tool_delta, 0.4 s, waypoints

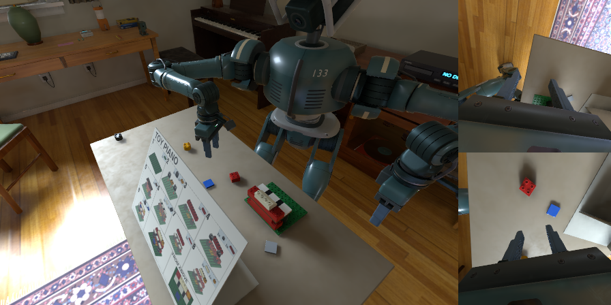R -77 517 601, 0 100 -1, -40 -1 -92, 45. L 346 471 307, 0 100 0, -81 0 -58, 60. Base. Camera 633, -2 66 75, 100 4 0

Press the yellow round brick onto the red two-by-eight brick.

R391447514500499556500 L500500501500500500500 B500500500
